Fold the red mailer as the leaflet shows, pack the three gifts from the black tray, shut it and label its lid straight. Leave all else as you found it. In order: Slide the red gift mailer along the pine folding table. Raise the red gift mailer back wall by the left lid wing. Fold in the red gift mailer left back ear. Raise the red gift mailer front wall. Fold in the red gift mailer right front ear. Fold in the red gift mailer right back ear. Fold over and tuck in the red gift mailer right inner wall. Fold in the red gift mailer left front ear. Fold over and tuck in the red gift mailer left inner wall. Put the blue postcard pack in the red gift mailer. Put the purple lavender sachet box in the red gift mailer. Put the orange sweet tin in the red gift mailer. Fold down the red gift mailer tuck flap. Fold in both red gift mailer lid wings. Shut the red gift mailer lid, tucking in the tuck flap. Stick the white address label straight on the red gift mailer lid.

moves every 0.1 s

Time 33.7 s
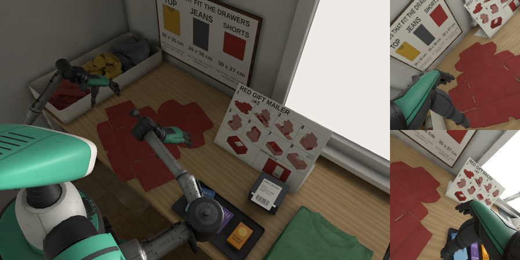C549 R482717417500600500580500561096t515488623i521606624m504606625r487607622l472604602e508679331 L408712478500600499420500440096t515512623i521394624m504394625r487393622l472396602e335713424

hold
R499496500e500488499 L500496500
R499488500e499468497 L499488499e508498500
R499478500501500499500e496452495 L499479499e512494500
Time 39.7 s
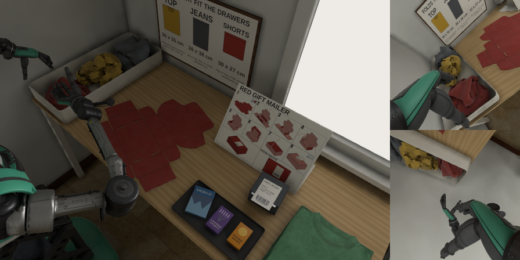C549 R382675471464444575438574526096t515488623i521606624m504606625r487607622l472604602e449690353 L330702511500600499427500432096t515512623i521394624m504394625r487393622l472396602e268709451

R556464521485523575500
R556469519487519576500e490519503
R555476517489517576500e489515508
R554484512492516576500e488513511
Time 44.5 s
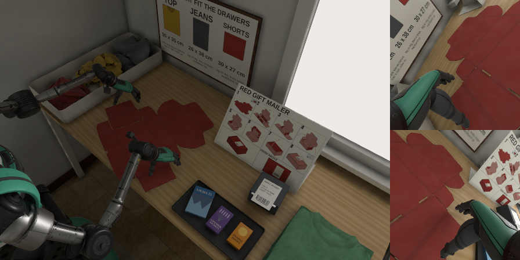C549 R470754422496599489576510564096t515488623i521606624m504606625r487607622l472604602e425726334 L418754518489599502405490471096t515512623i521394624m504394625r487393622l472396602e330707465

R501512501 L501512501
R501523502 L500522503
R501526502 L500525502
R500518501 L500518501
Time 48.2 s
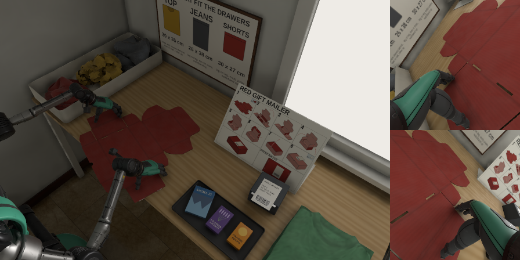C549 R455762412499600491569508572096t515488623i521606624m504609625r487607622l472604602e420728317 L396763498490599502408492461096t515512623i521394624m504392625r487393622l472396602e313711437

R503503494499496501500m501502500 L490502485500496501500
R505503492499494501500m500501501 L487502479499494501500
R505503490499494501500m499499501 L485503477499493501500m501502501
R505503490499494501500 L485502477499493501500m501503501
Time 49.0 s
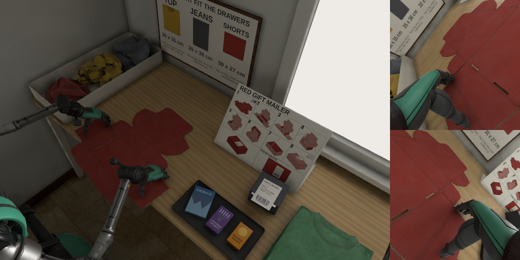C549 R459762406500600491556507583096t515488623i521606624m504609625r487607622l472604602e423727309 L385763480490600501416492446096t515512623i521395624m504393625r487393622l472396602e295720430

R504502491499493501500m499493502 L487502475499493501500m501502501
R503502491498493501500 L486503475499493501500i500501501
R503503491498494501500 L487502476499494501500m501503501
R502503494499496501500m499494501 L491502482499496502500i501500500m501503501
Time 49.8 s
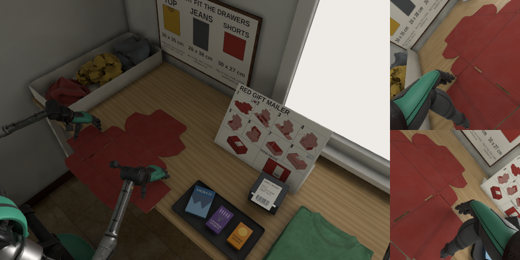C549 R460754402501599490547509588096t515488623i521606624m503602626r487607622l472604602e426724305 L379755470490599499422491439096t515512623i521394624m505396626r487393622l472396602e287722425

R497449494499502501500m501504499 L494450502499502500500m499498499
R497463494 L494464502
R498483497 L497483501499501501500
R500497499
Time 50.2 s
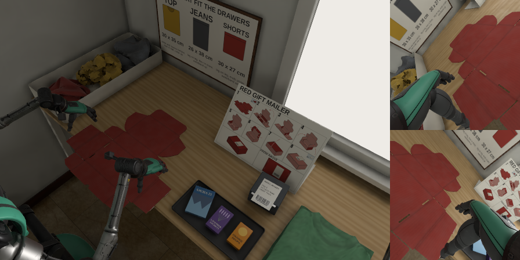C549 R459742400500599489549509587096t515488623i521606624m504606625r487607622l472604602e429722307 L377743470489599498421490440096t515512623i521394624m504394625r487393622l472396602e287719429

hold
hold
Rt509505502i500504499m500502500
Rt539530500i502515493m500510498r500505499l500501500
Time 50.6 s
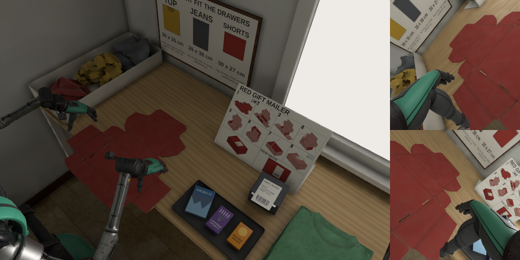C549 R459742400500599489549510587096t521491624i521608623m504607625r487607622l472604602e429722307 L377743470489599498421490440096t515512623i521394624m504394625r487393622l472396602e287719430

Rt558560485i503524486m500524495r498515494l497504497
Rt547583465i505529479m501534487r497523488l493511491
Rt505585453i504524479m501533480r496525484l490517485
Rt482557466i503515485l491514487
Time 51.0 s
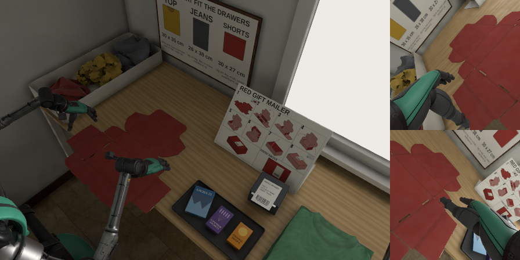C549 R459742400500599489549510587041t573586585i526638604m504647609r484634607l464616594e429722307 L377743470489599498421490440096t515512623i521394624m504394625r487393622l472396602e287719430

Rm500510490r498512489
Rt490510494m500504496r499508493
R499500500t494505497r499506495l499504495 Lt500499500i500504501m500501500r500501500l500501500
R488506496503496500500t496502500m500501499r500502497 L503500503497495498500t500494501i500510501m500507500r500507500l500505503
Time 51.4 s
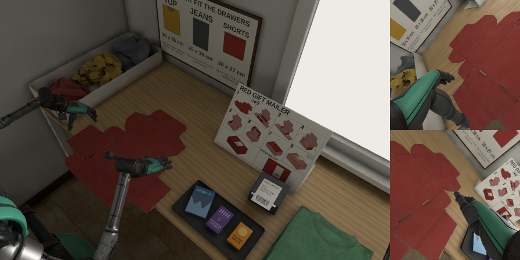C549 R459742400500599489549509587028t557604574i527640601m504653602r482645598l461620589e429722307 L378743470489599498421490440096t515511623i521397625m504394625r487394622l472397603e287719430

R472514489508490499500t498501500l499503496 L508501508494489495500t500489501i500514501m500512500r500512500l500508504
R460521484511487499500 L512501511492485493500t500485501i500512500m500512500r500512500
R457522483512486499500r500499500 L512500511491485493500t500487500i500512500m500512500r500512500l501507503
R457522484512486499500t501500500r500503496 L512500512491484493500t500488500i500505500m500512500r500512500l501507503
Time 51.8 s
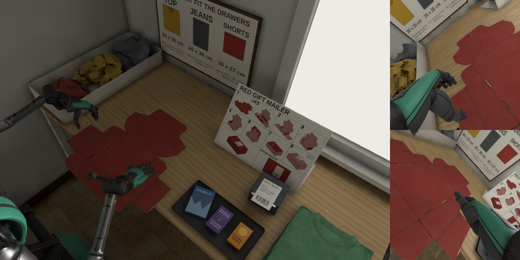C549 R443751394502600505531495595028t556604574i527640601m504653602r483641603l460620589e421724291 L382744474500599485434489426068t515495624i521414625m504410625r488410622l472406607e293720429

R458522484511486499500 L512501512491484493500t500494500i500505500m500506500r500505500l500511502
R458523484511486499500t499500500r499504495 L512501512492484493500t500495500i500503500m500505500r500505500
R458523485511486499500t497501500 L511501511492485493500t500494500i500503500m500501500r500503500
R458523484512486499500t496501500 L511502511491485493500t499500500i500501500r500501500
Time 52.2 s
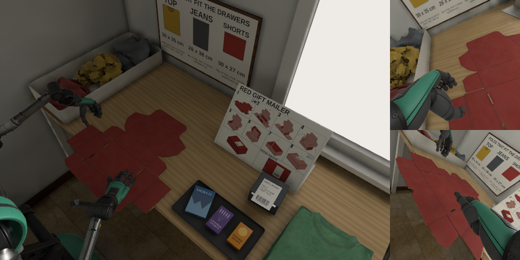C549 R425760389501598521512479597027t555604574i527640601m504653602r483642602l460620589e412721273 L388744478514595474450484415055t515487624i521418625m504416625r488417622l472416609e299722428

R458523484512486499500t499500500 L511502511491484493500t500496500i500503500m500502500r500501500
R458524485511486499500r500503496 L512502511492484494500t500501500i500501500
R458523486511486500500 L512501511492484494500
R461524488510488500500 L512501511491484493500i500499500
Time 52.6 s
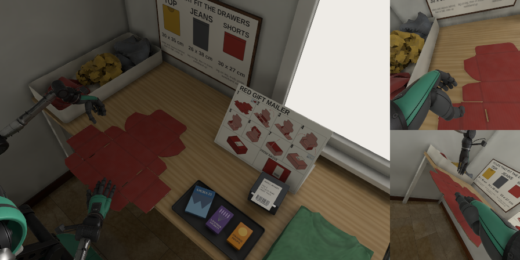C549 R408769383496593536492463593028t555604574i527640601m504653602r483642602l460620589e411714262 L393744483530590467469477408054t515488624i521419625m504418625r488417622l472416609e305722427

R467525491508491500500 L511502510491485493500
R476525497505494500500 L511502510492485493500
R485524502 L512502510492484493500
R493522503 L512502511491484493500
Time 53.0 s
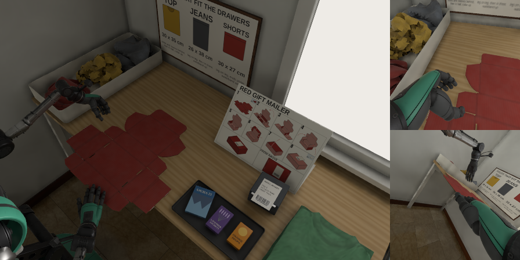C549 R399779382493591542486458590028t555604574i527640601m504653602r483642601l460620589e413713263 L399745487546581465486467407055t515488624i521418625m504418625r488417622l472416609e311723426

R497518502 L511502510491484493500
R500516501r500503496 L511501510492484493500
R500515502 L512501510492484493500
R501515502r500503495 L512502510491485493500e509496502
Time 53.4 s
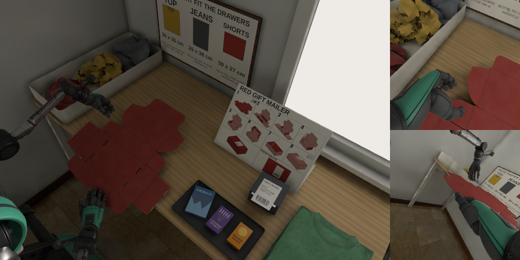C549 R399786382493591542486458590028t555604574i527640601m504653602r483643600l460620588e414715266 L404745491562572467503456410055t515488624i521418625m504418625r488417622l472416609e317722424

R501515502i500503496r500503495 L512503509491485493500e504495505
R501511501r500503495 L511502510491484494500e505495504
R500505500r500502495 L511502509491484493500e507496502
Rr499502495l500502497 L512502508491484493500e506495503
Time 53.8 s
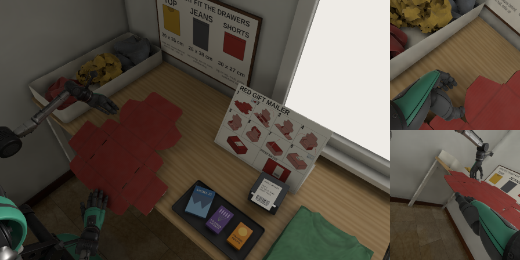C549 R400790383493591542486458590028t555604574i526640601m504653602r483645597l461621588e416716268 L409746495575561474517444419055t515488624i521418625m504418625r488417622l472416609e320720426

Rr499500498l500502497 L512501509492485493500e504494505
Rr500500501l499502496 L508501507494489495500e502495505
Rr500498504 L503501503
Rr500499502l499502496
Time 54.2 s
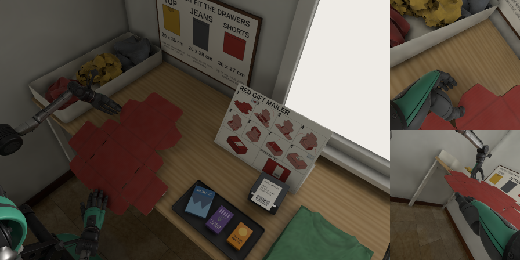C549 R400790383493591541486458590028t555604574i526640601m504653602r482645597l461621587e416716268 L413746498581555479524437426055t515488624i521418625m504418625r488417622l472416609e321718428

Rl499502496
Rl499502495
R498497500l499502495
R495493499500501500500l500501498
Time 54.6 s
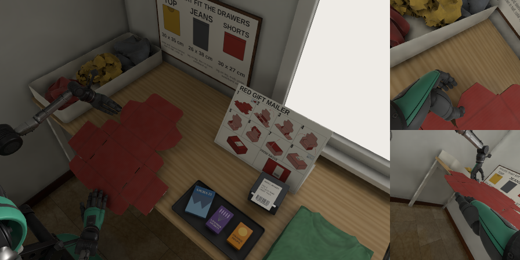C549 R399789383493591542486458590028t555604574i526640601m504653602r482645597l460623583e416716268 L413747498581555479524437426055t515488624i521418625m504418625r488417622l472416609e321718427

R495493498l500500501 L502502498497501497500
L504506496494504492500
L509506491493505489500e499502498
L515504486494504490500e497502499
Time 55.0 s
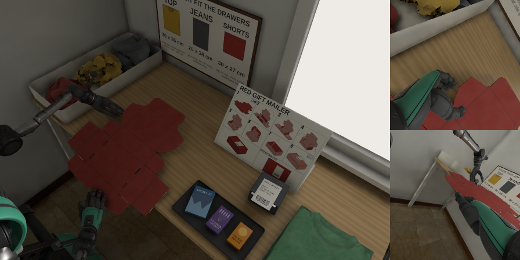C549 R398788382494591542487458590028t555604574i526640601m504653602r482646596l460623585e413716266 L416748495585544472513430430055t515488624i521418625m504418625r488417622l472416609e321719427

Rr501499502 L520501481495503492500e497501501
L521501479495502493500e499500501
R500495500r501498502 L518501487494501496500e506496502
R500489499r500499501 L513503497492500501500e511488508
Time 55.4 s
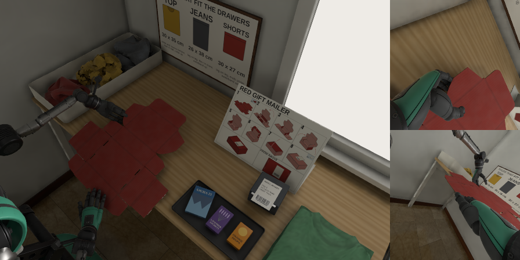C549 R398786382494591542487458590028t555604574i526640601m504653602r483644599l460623585e413716266 L424748488588535467506424436055t515488624i521418625m504418625r488417622l472416609e321718427

R500484499 L509503505491499504500e514481514
R499482500499501500500r499501499 L507504508491498506500e516477515
R499478504497503500500 L505502506494499504500
R501473508494506500500 L502501502497500502500
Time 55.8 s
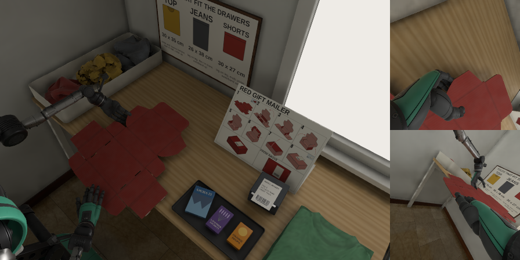C549 R398778383495592539489460591028t555604574i526640601m504653602r482645598l460623585e408716263 L426750491586536464511418444055t515488624i521418625m504418625r488417622l472416609e327711432

R505472515491509500500
R508476522488512500500
R511480529487513501500
R512481532487514502500
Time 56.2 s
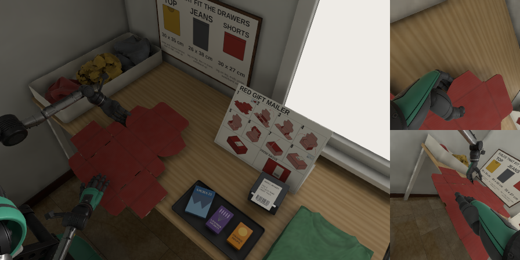C549 R401769392499597524505476597028t555604574i526640601m504653602r482645598l460623585e389727271 L426750491586536464512418445055t515488624i521418625m504418625r488417622l472416609e327710433

R512481533487513502500
R511481532487513501500 Li500501500
R510483532487513501500e508516558
R510487531487513502500e525510554
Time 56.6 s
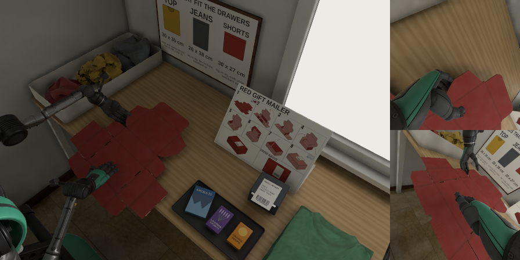C549 R406762405500600506524494597028t555604574i526640601m504653602r482645598l460623585e385736295 L426750491586536464512418445055t515488624i521418625m504418625r488417622l472416609e327710433

R509497527490510501500e530504542
R507509522494506501500e524499527
R504518516497503501500e520497514
R502521513498502500500e519497509
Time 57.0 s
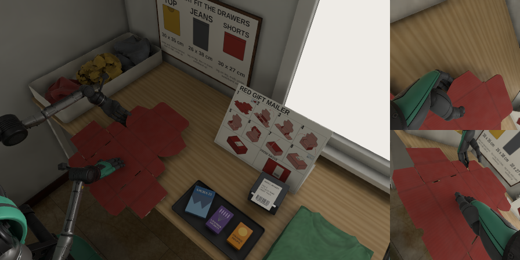C549 R409766413499600497533503595028t555604574i526640601m504654601r482645598l460623585e395737308 L426750491586536464512418445055t515488624i521418625m504418625r488417622l472416609e327710433

R501517508499502500500e513498505
hold
hold
Ri500502497
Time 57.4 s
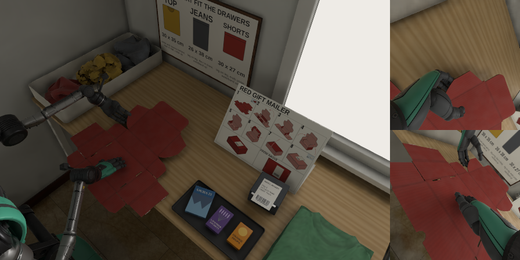C549 R409769415500600499534501594030t555604574i526641600m505656599r482645598l460623585e398736309 L426750491586536464512418445056t515488624i521417625m504418625r488417622l472416609e327710433

R500504499i500503496m500498503
R500506499m500497504 Li500503499
R500508499i500503495m500496505
R500508499m500495506r500501499
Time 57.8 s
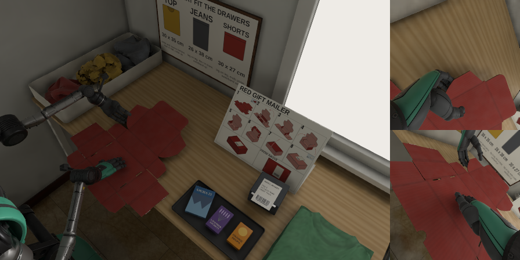C549 R409769415500600500534500594030t555604574i526642599m505656599r482645597l460623585e398736309 L426750490586536464511418445055t515488624i521417625m504418625r488417622l472416609e327710433

R500507499i501503495 Li500503500
Ri501503495m500494507r500501499 Li500504500
R500506499i501503494m500493508
Ri501503494 L500499501
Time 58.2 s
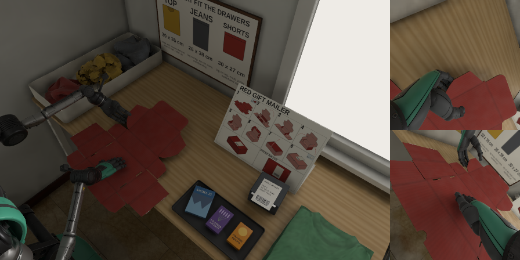C549 R409770415500600500534500594031t555604574i527644597m505656599r482647596l460623585e398736308 L426750490586536464512418445055t515488624i521417625m504418625r488417622l472416609e327710433

Ri501504493m500492509 L503494498504503498500i500504501
Ri500503496 L506488495509507496500
Ri500501498m500491510 L507484492513510494500
Rm501490511 L505483490514511493500i500505500
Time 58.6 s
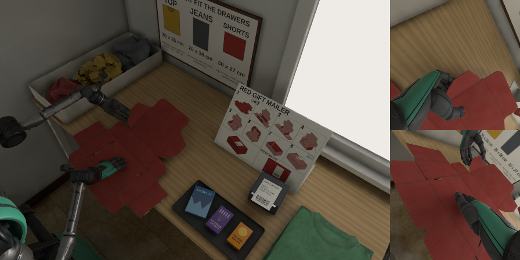C549 R409769415501600500534499594032t555604574i527644596m502657597r482647596l460623585e398736308 L428745488584536460501425433056t515488624i521417626m504418625r488417622l472416609e326712432

Rr500499502 L501484489514510492500
Ri500500501m503489512 L496484489514509491500i500506500
Ri500500499m503488513 L491485489513509489500i500506499
Rm504488514r501500500 L488485489513508488500
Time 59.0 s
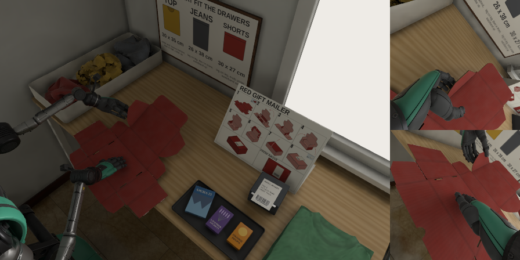C549 R409769415501600501535499594031t555604574i527643597m502657598r482646596l460623585e398736308 L426739484583534456483441421055t515488624i521418625m504418625r488417622l472416609e318718429

Ri500500499m504487514 L487487488513508488500i501506499
Ri500500501m504486515 L486488488513508488500
Ri500500501m505487514r500498502 L485489487512508488500
Rm505486515 L484490487512507488500
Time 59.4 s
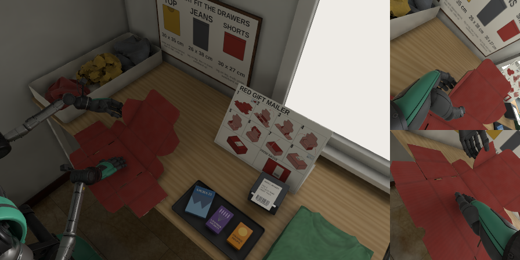C549 R409769415501600501535499594031t555604574i527644597m503656598r483646597l460623585e398736308 L420734478584529453466460415054t515488624i521419625m504418625r488417622l472416609e308724425

Ri500501499r499500500 L484492486512507487500i500504500
Rm504486515r500499500 L484494485513507487500
Ri500503497m503487513 L484496485513506487500
L483497485512505487500i500498500
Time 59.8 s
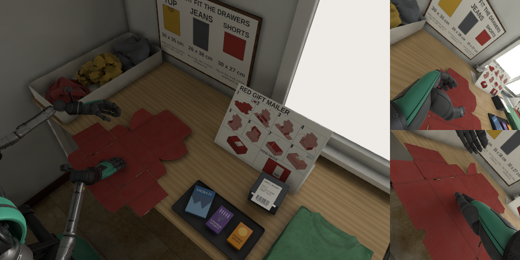C549 R409769415501600501535499594031t555604574i527645596m505655601r483644597l460623585e398736308 L413731472584523451454484413053t515488624i521423625m504418625r488417622l472416609e300728419

Rr500501500 L482499485512504487500i500496500
L482500485512504486500
Rm503486513 L479502481513504486500
L474503476513504487500
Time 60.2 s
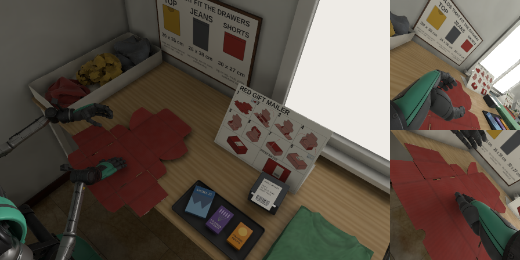C549 R409769415500600501535499594031t555604574i527644596m505654601r483645597l460623585e398736308 L405731465585516450449510415055t515488624i521419625m504418625r488417622l472416609e294733409

Rm502485513 L469507471510503489500
Rm502485514 L465510468506502493500
Rm502485514 L464517465
Rm502484514 L465522465500501499500
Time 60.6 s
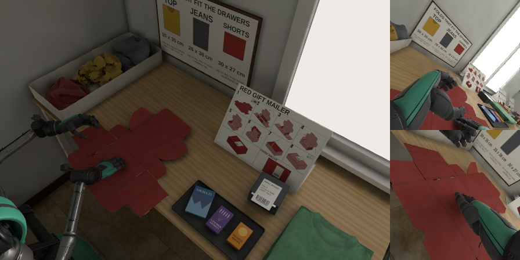C549 R409769415500600500535499594030t555604574i527644596m505654601r483645597l460623585e398736309 L391735451586513450449521417055t515488624i521419625m504418625r488417622l472416609e286736392

L475519475500501499500
Rm502484515
Rm502483515 L509496507
L526485522
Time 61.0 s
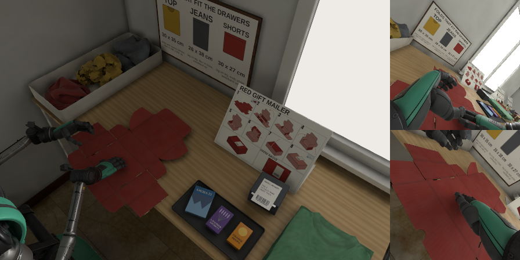C549 R409769415501600501535499594030t555604574i527644596m505653602r483645597l460623585e398736309 L389737449586512450448521417055t515488624i521419625m504418625r488417622l472416609e283736386

L536480533499500501500
L538484538498500502500
Rm502483515 L533490536495499505500
L527495530492497509500
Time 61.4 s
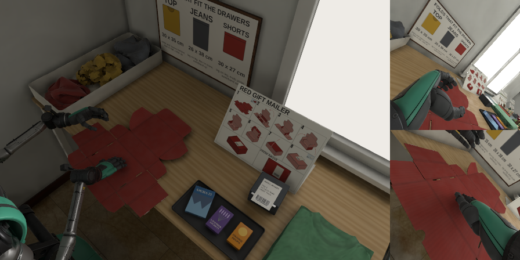C549 R409769415501600501534499594030t555604574i527644596m505653602r483645597l460623585e398736309 L403731463585513449447515416055t515488624i521419625m504418625r488417622l472416609e293735403

Rm501483516 L521498523489496512500
L518499520487496514500e500486533
Rm501484515 L515500519487496514500e500485533
Rm501485514 L512500520487496514500e504485529
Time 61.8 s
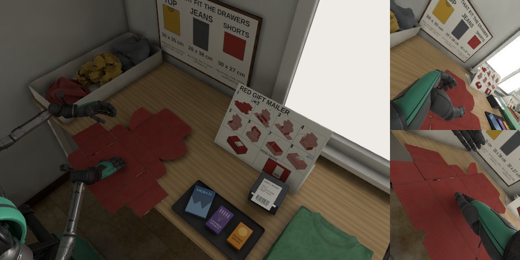C549 R409769415501600501534499594030t555604574i527644596m504653603r483645597l460623585e398736308 L409731472584520450451491413055t515488624i521419625m504418625r488417622l472416609e295729416

L503502529488496513500
Rm502486514 L491502541490497512500t500501500i500499500m500499500r500499500l500499500
L484506541494499511500t500503500i500497500m500498500r500498500l501499501
Rm502486513 L483509532500502510500
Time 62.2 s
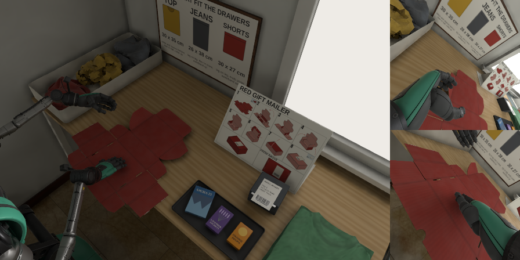C549 R409769415501600501534499594030t555604574i527644596m504653603r483645597l460623585e398736308 L406733486582527449456473414058t515490624i521417625m504417625r488416622l473414609e297723426

Rm502483515 L487514518507505510500l500499500
L491515508512507510500m500499500
Rm502485513 L494516502514509509500
Rm502487512 L494517499514509509500
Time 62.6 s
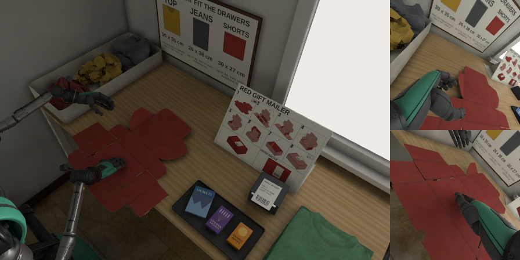C549 R409769415501600501534499594030t555604574i527644596m505653603r483645597l460623585e398736308 L401740489571546447450480416060t515491624i521416625m504416625r488415622l472414609e297719431

L494517499514509509500
L494517499515509509500
Rm501487512 L494516499515509509500
L494517498514510509500
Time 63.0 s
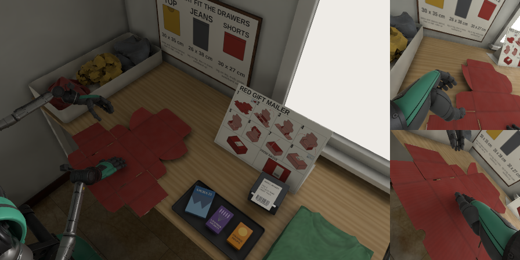C549 R409769415501600501534499594030t555604574i527644596m504653602r483645597l460623585e398736308 L398747488558565450442490419060t515491624i521416625m504416625r488415622l472413609e296717433

L494517499514510509500
L494518499514509509500
L495517499515509508500
L495517498514509508500
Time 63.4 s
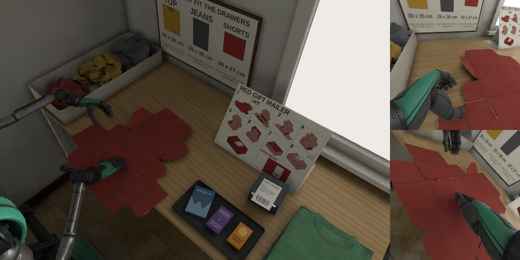C549 R409769415501600501534499594030t555604574i527644596m504653602r483645597l460623585e398736308 L395755488542580458432498427060t515491624i521416625m504416625r488415622l472413609e296716434

L496512498510507506500
L498505500505503503500
hold
hold
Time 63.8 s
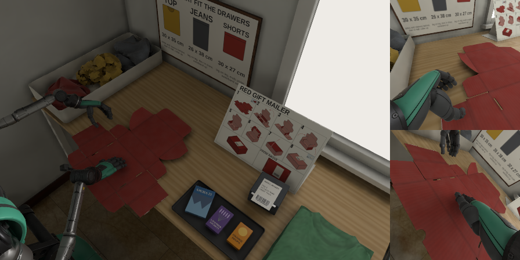C549 R409769415501600501534499594030t555604574i527644596m504653602r483645597l460623585e398736308 L394757488537585462429500430060t515491624i521416625m504416625r488415622l472413609e295716434

L514502491496501497500
L525503481493502494500
L519501471492502493500
L502495466494501494500
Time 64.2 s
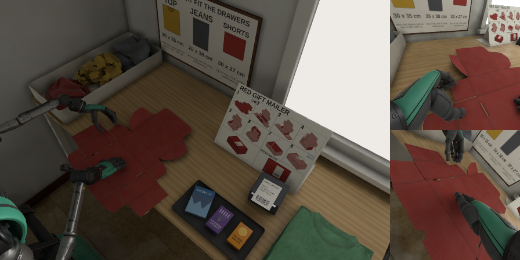C549 R409769415501600501534499594030t555604574i527644596m505653602r483645597l460623585e398736308 L401758479542578455427500432060t515491624i521416625m504416625r488415622l472413609e298718432

L485491464
L479489463
L489491461499500500500
L505494458
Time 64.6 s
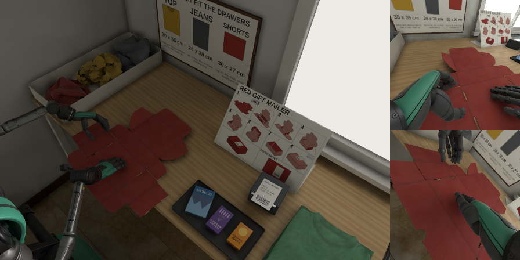C549 R409769415501600501534499594030t555604574i527644596m504653602r483645597l460623585e398736308 L395753463544577454427500431060t515491624i521416625m504416625r488415622l472413609e285721426

L522499462
L527503470t500497500i500503500m500503500r500503500l500504500
L504505487500501500500t500491500i500509500m500508500r500508500l500509500
Rm502487513 L474505502502503500500t500497500i500504500m500505500r500506500l500505500
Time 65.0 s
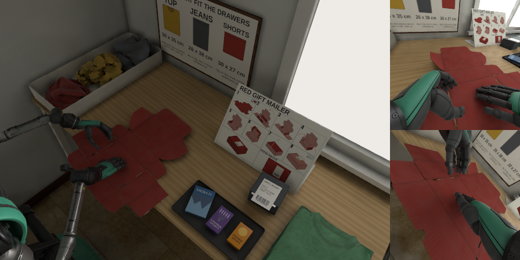C549 R409769415500600501534499594030t555604574i527644596m505653602r483645597l460623585e398736308 L400755454543577454427500432050t515486624i521421625m504421625r488421622l472420609e286724422

L463502507506507499500t501488499i500506500r500506500l500504500
L470497503510511499500t500499500i500502500m500502500r500502500l500503500
L479493501513513499500t500496500i500504500m500505500r500505500l500504500
Rm502487512 L484491500513514500500t500498500i500504500l500503500
